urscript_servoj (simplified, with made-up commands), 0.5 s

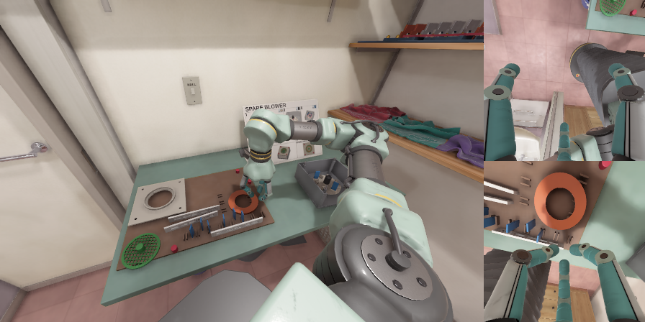R joints 94 76 -81 133 -124 122 -37, 332 -349 120, 0 -1 -100, -61 -80 1, 21, tips 0 -18 146, 16 9 147, -16 9 146. L joints 131 54 -84 116 -108 148 -65, 319 265 347, 0 0 -100, 22 -98 0, 142, tips 0 82 147, 71 -41 147, -71 -41 147. Torso joints 327. Base. Head -42 36. Camera 89 -59 527, 60 -54 -59, -67 -74 0
right: servoj([1.6354, 1.3207, -1.4214, 2.3237, -2.1572, 2.1345, -0.6427])
right: rq_move(218)
right: set_thumb([0.000, -0.018, 0.146])
right: set_index([0.016, 0.009, 0.147])
right: set_middle([-0.016, 0.009, 0.146])
left: servoj([2.2871, 0.9463, -1.4588, 2.0276, -1.8897, 2.5783, -1.1430])
left: rq_move(0)
left: set_thumb([0.000, 0.082, 0.147])
left: set_index([0.071, -0.041, 0.147])
left: set_middle([-0.071, -0.041, 0.147])
set_torso([0.327])
set_base([0.000, 0.000, 0.0000])
set_head([-0.7314, 0.6280])

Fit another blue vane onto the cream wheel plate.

right: servoj([1.5428, 1.1642, -1.4593, 2.3739, -2.1878, 2.0045, -0.7272])
right: set_thumb([0.000, -0.019, 0.146])
right: set_middle([-0.015, 0.009, 0.146])
left: servoj([2.2873, 0.9475, -1.4563, 2.0298, -1.8878, 2.5787, -1.1406])
set_base([0.000, 0.000, 0.0004])
